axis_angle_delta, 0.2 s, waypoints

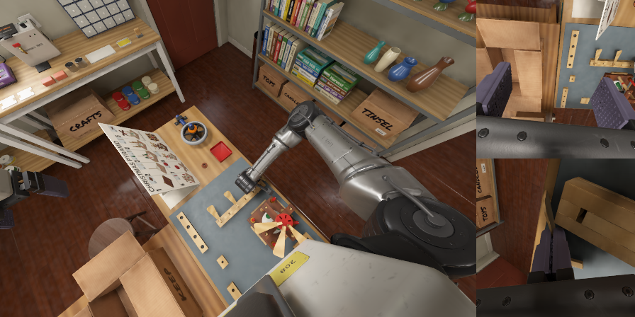R 335 -233 34, 12 -48 -87, -50 73 -47, 1. L 475 287 502, 0 0 -100, 0 -100 0, 94. Base. Head -35 68. Camera 207 -33 833, 31 -22 -93, -57 -82 0

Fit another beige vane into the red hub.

right position: 0.0 0.0 0.9; rotation: 0.41 0.59 -0.70 0.4; gripper: 0.0
base: 0.0 0.0 0.0
